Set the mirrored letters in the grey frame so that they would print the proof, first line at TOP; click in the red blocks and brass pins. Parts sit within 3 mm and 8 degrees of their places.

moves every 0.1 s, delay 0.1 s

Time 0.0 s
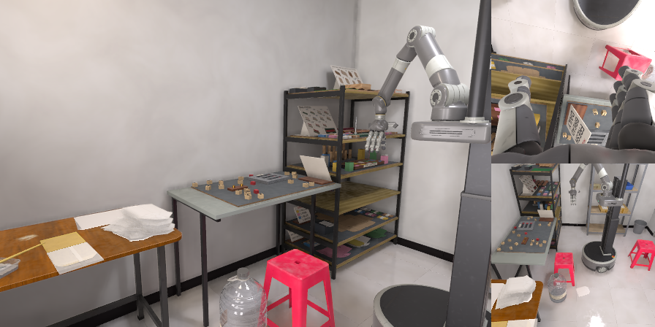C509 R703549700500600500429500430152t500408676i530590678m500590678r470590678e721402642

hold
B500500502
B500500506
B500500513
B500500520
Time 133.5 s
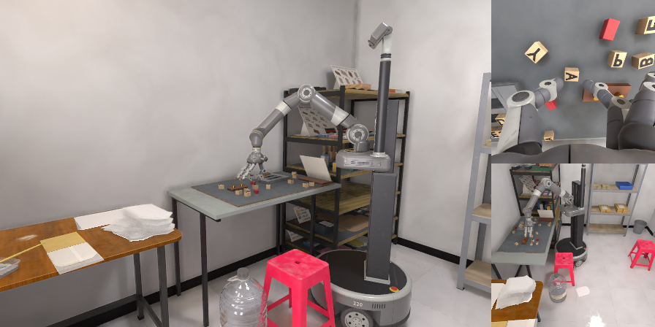C509 R514600716495600497420494441036t500469676i530624657m500528678r470620661e592467710

Rr500503497
hold
Rr500503497
R500504501t500498500m500502500r500503497
R500510501r500503497
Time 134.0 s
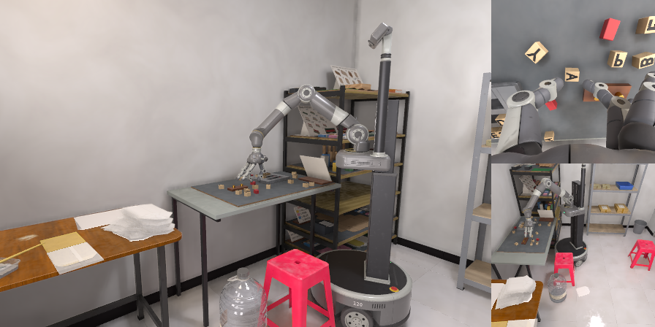C509 R514600716495600497419494441036t500469676i530624657m500528678r470618663e592467710

R500514500m500502500r500503497
R500516500
R500514500r500505496
R500510500
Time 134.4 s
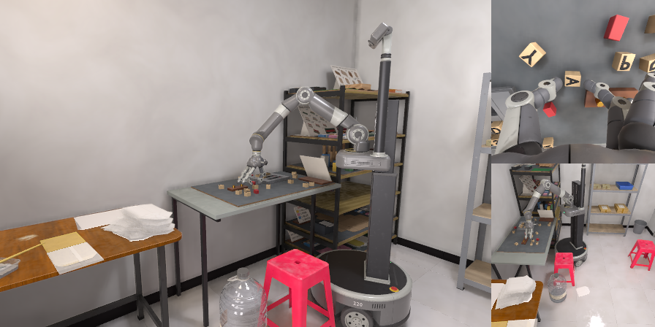C509 R514607716496600497419494441040t500467676i530624657m500530678r470616665e589470711

R500505500
Rr500505496
Rr500505496
hold
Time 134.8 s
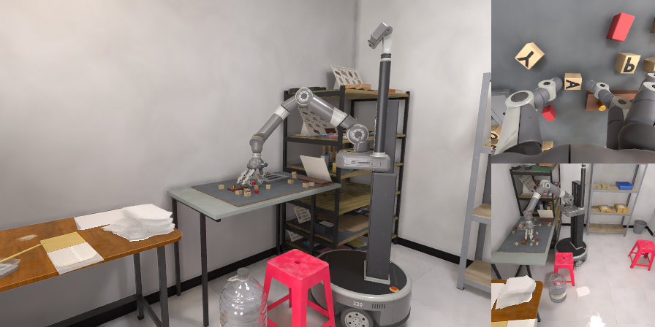C509 R514609716495600497419494441040t500467676i530624657m500530678r470622660e588472711

hold
Rt500505500m500495500
hold
Rt500505500m500495500
Rt500505500m500495500
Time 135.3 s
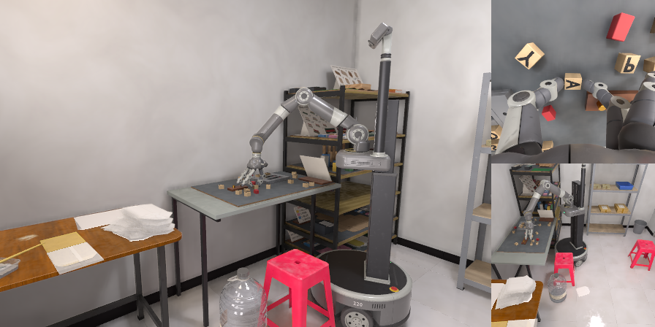C509 R514609716495600497419494441032t500471676i530624657m500527678r470623659e588472711

Rt500503499i500499501m500496499r500501499
Rt500503499i500496503m500495499r500498502
R500498500t500504499i500494505m500494498r500496503
R500494500i500495504r500496504
R503484506500504500500i500493506r500497503
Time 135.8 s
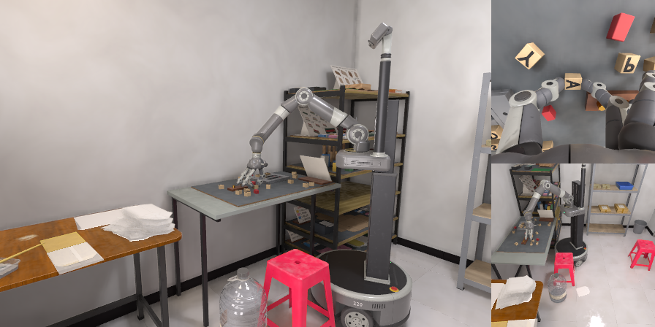C509 R514608716495600497419494441028t500473676i530620661m500525678r470620661e589471711

R506471515500511500500i500493505e514481498
R511468530500521500500i500496503m500495499r500499501e517479500
R517475546500531500500e517483505
R521486558500538500500i500498501e513488509
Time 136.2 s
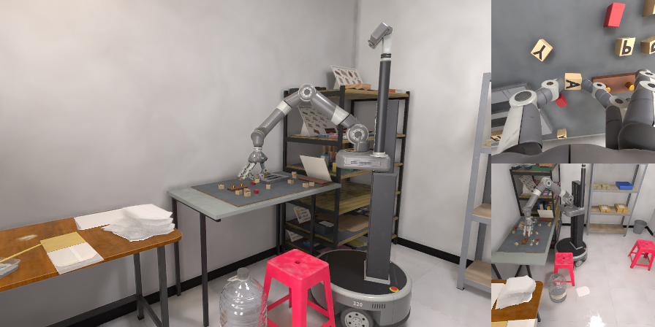C509 R517598723494600498410494457028t500473676i530613666m500525678r470616665e594464711

R523491562500541500500e509493510
R523496561500542500500e505498511
R522498560500542500500i500497501e502503511
R521501559500539500500e499506512
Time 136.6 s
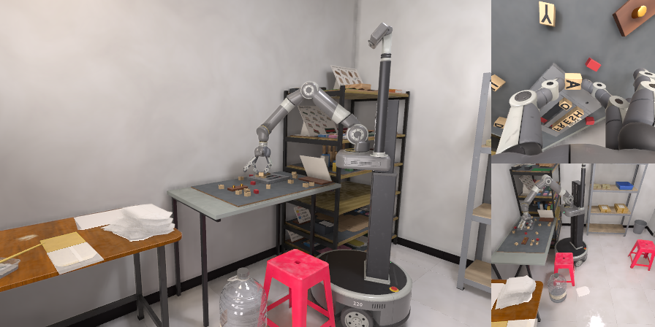C509 R527593750494600501402494517028t500473676i530611668m500525678r470616665e599461715

R520504554500535500500
R516507543500529499500
R511510530500520500500
R506511517501511500500
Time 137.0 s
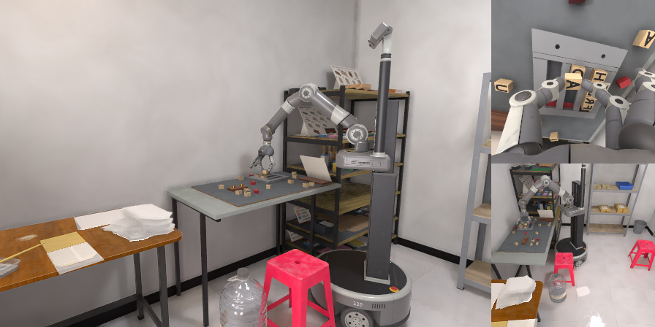C509 R535595773496600503425494566028t500473676i530608668m500525678r470616665e597465721

R502507507501504500500
R500504500
hold
hold
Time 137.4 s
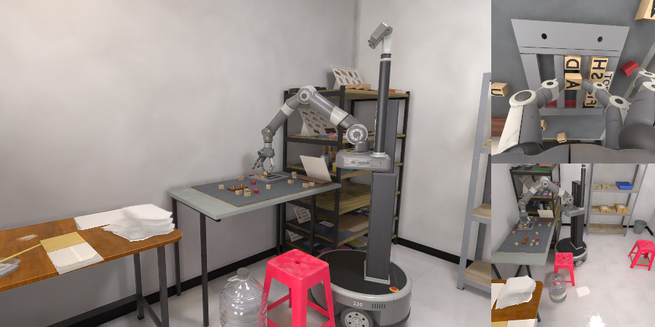C509 R537598778496600504432494573028t500473676i530608668m500525678r470616665e596467723

hold
R500504499t500502499m500497499
R500509499t500499500m500499500
R500512499t500501500
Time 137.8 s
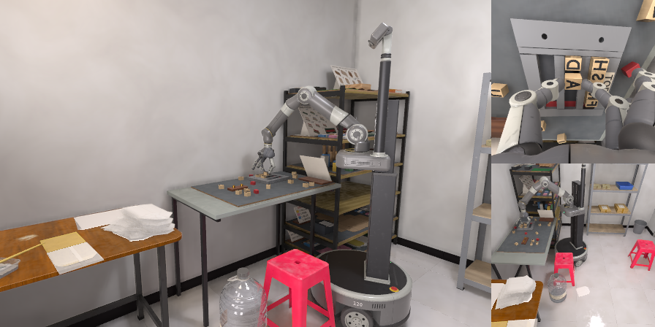C509 R537601777496600504432494573029t500473676i530608668m500525678r470616665e595468723

R499512499t500501500m500499500
R498510498m500499500
R498506498
R499502499
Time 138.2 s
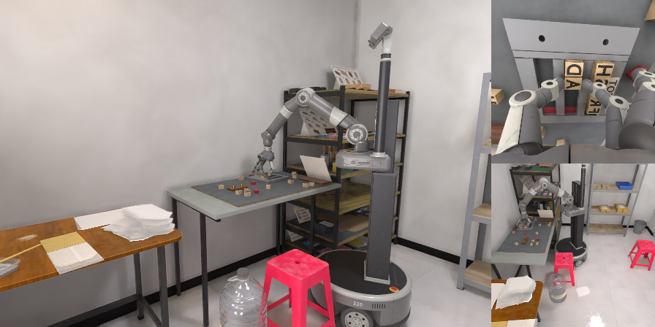C509 R536605777496600504432494573030t500473676i530608668m500526679r470616665e594470724

hold
Rm500498499
Rt500502500
Rt500498500m500502499
hold
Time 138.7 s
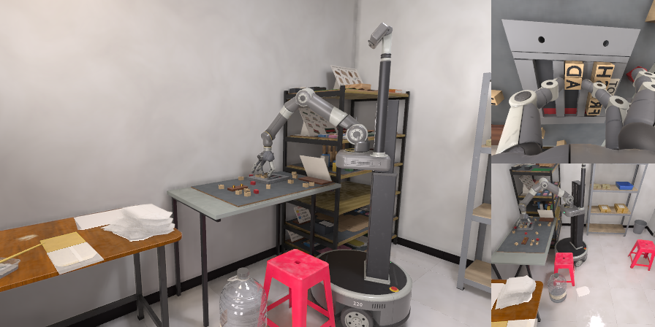C509 R536605777496600504432494573030t500473676i530608668m500525678r470616665e594471724

Rt500497499m500503499
Rm500502500
Rt500499500m500501501
R500496500
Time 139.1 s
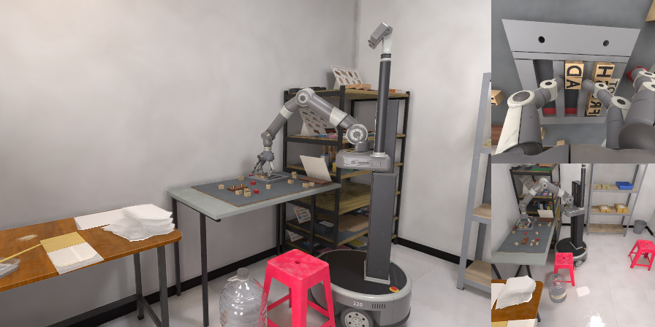C509 R536605777496600504432494573034t500470675i530608668m500528677r470616665e594470724

R499491497500499500500
R495485485500494500500i500505497r500503498
R490481470500487500500i500509494r500506495
R485484455500480500500i500512492r500506495
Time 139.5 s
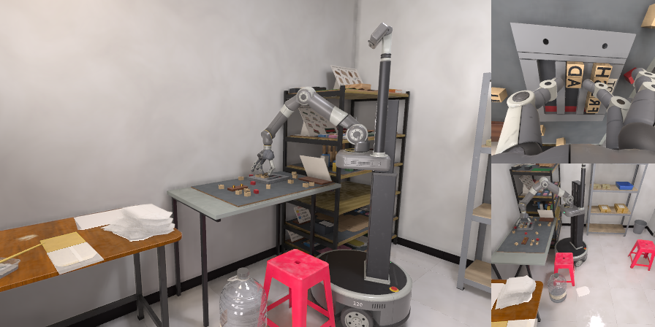C509 R535600772495600504427494568035t500470676i530611667m500528678r470617664e596466720

R482491445500475499500i500511492
R480495441500474499500r500504496
R479497440500474500500i500504497r500503497
R479498440500473500500i500502498r500503497
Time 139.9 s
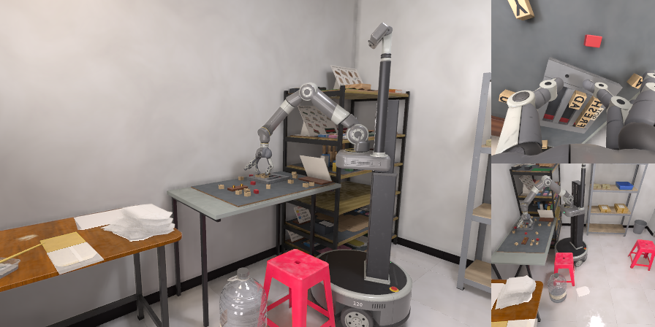C509 R527596751495600503409494541035t500470676i530622659m500528678r470622660e596463713

R480499440499473500500r500505496
R480499441499474500500
R480499441500474500500r500503497
R480500440500474500500i500503497
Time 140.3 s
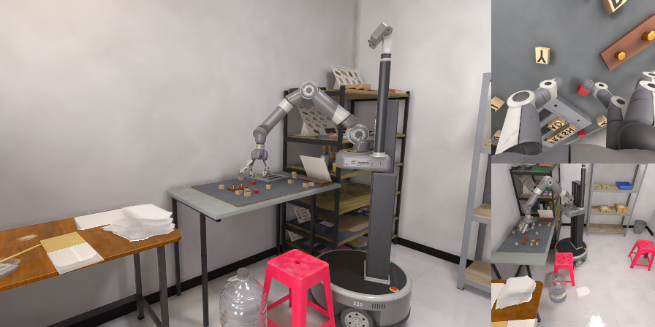C509 R518595724494600500400494501035t500470676i530620661m500528678r470624658e595462705

R479501440499473500500i500503497
R479501441499473500500i500503497
R480502443500474500500i500503497
R482503446500477501500i500503497
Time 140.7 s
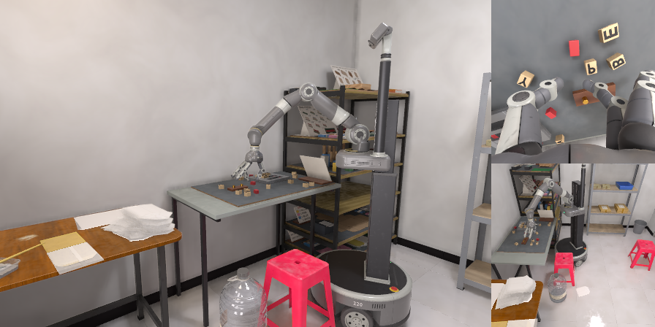C509 R509596698495600498409494460035t500470676i530618662m500528678r470625657e590466698

R484505452499480501500i500503497
R488506465499484500500
R492508477500489500500
R496507488
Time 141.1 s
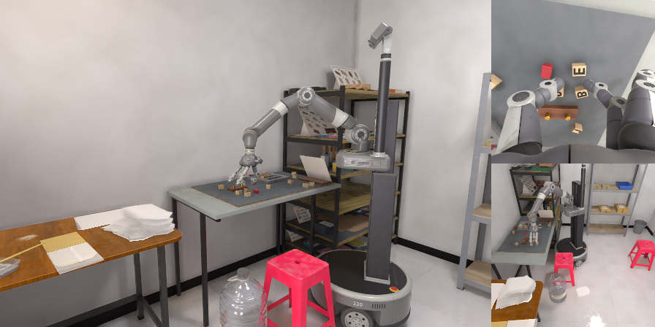C509 R502598677496600496426494433035t500470676i530616665m500528678r470625657e585473691

R499504496499499501500i500506495
R500502501
hold
R500500500500500500500i500505496
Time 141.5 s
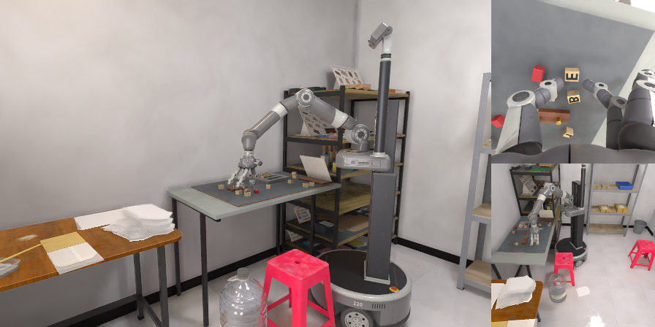C509 R500600674495600496429494430035t500470676i530618663m500528678r470625657e584475690

Ri500505496
R500501500t500497500i500505496m500502500
R500506500i500504496
R500512500
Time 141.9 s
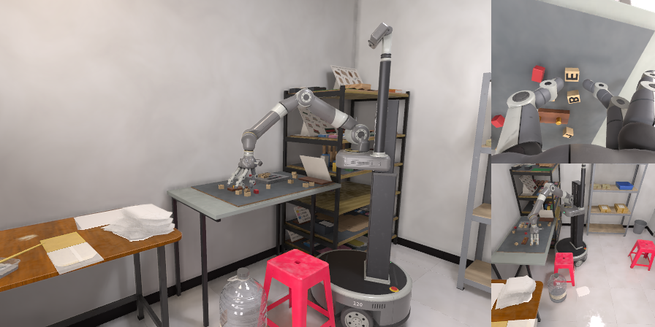C509 R500601674496600496429494430037t500469676i530622659m500529678r470625657e583476690

R500516500
R501516500
R501512500
R500507500
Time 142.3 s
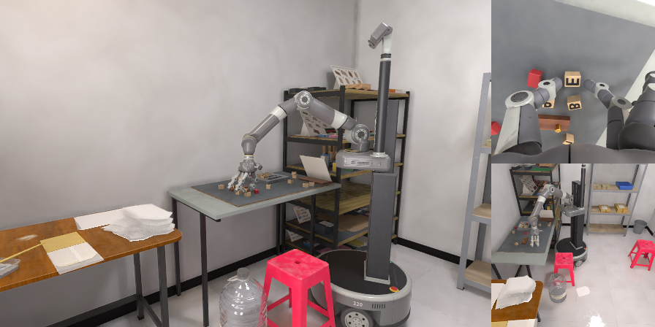C509 R501607674496600496429494430040t500467676i530624657m500530679r470625657e582478690

R500503500
hold
hold
Rt500504500m500495500
Rt500505500m500494500
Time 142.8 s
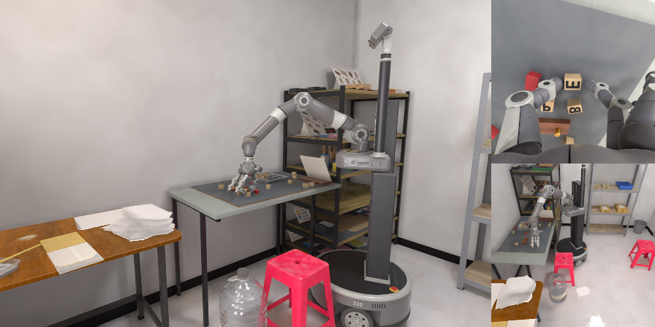C509 R501609674496600496429494430040t500467676i530624657m500530679r470625657e581479690

Rt500505500m500494500
Rt500505500m500496500
Rt500502500m500496499r500499501
Rt500503499i500495505m500494498r500494505
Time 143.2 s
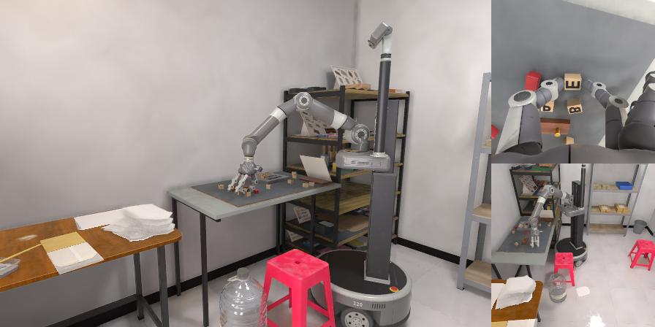C509 R501608674496600496429494430029t500472676i530624657m500525679r470625657e581479690

Ri500493506r500493506
R500496501t500504499i500493506m500493498r500492506
R501491502i500495504r500492506
R504481511500504500500i500494504m500494499r500492505e509485500
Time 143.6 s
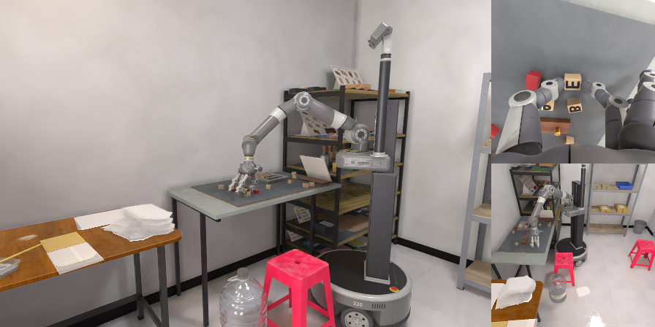C509 R501607674495600496429494430028t500472676i530618663m500524678r470617663e581479690

R508472522500510500500r500494504
R514474537500516500500i500495503r500496503
R519482550500521499500i500496503m500494498
R521489556500523499500
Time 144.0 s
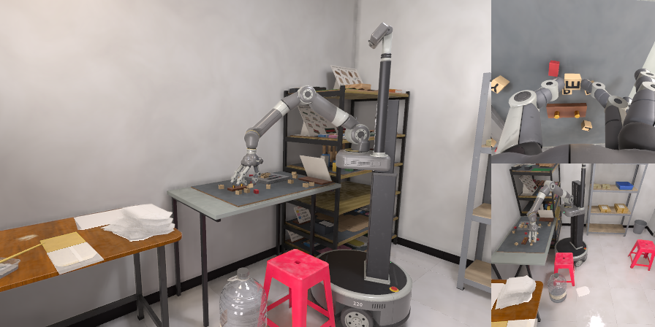C509 R505597686494600497417493444028t500472676i530612667m500524679r470610668e587470692

R521492557500524500500
R522494556500524500500
R521496556500524499500
R521497556500524499500
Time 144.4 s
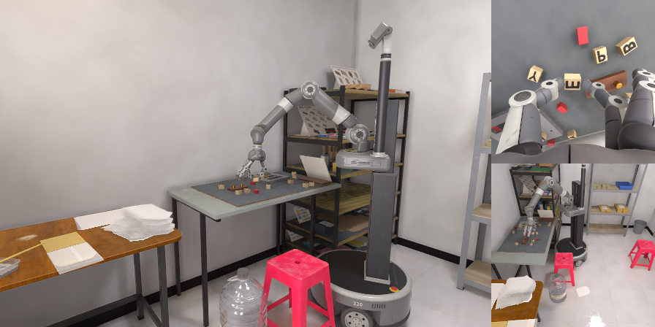C509 R516594715494600499402493483028t500472676i530609669m500523678r470609669e595461702

R521498557500524500500
R521498558501524500500
R522499557501524499500
R521500557500524499500
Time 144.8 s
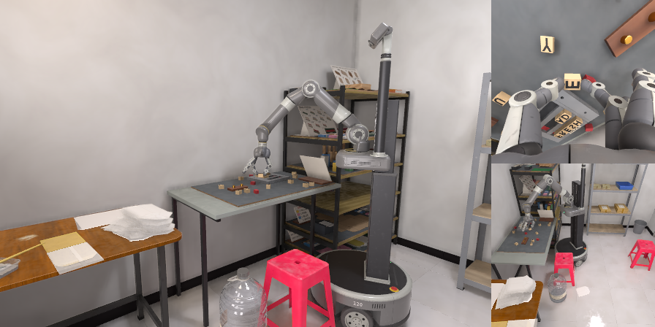C509 R525593737494600501402494516028t500472676i530609669m500523678r470609669e598459708

R521500557500524500500
R521501557501524500500
R520502555501523500500
R518504550500521500500
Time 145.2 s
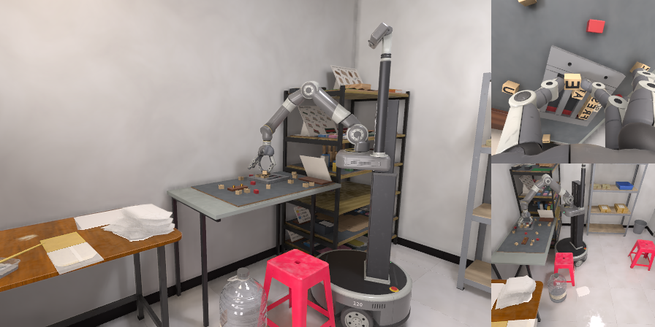C509 R535593765495600504417494555028t500472676i530609669m500523678r470609669e600461718

R517505545500519500500
R513508534501514500500
R508509522501509500500
R504507511500505500500
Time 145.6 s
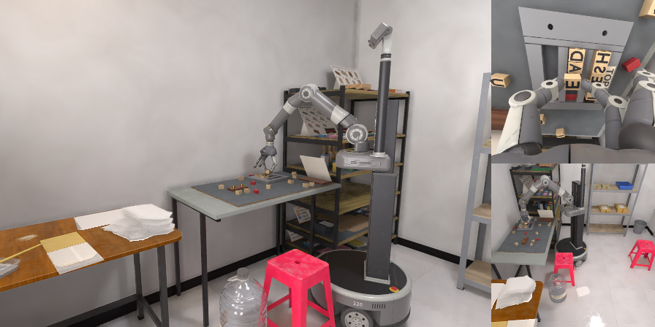C509 R541597781496600505431494572028t500472676i530609669m500523678r470609669e599465725

R501505503
hold
hold
hold
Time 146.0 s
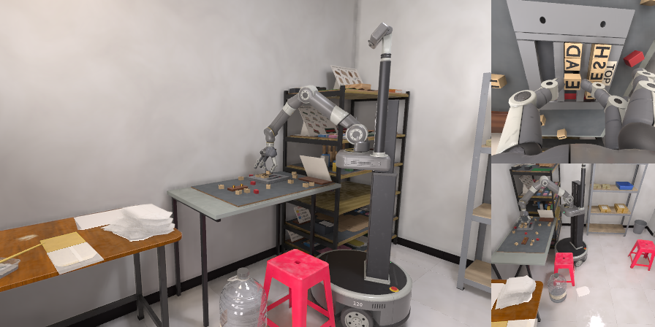C509 R541598782496600504432494573028t500472676i530609669m500523678r470609669e598466726

hold
R500505500t500502499m500497499
R500510499t500499500m500499500
R500513499m500501500
R499513500m500499500
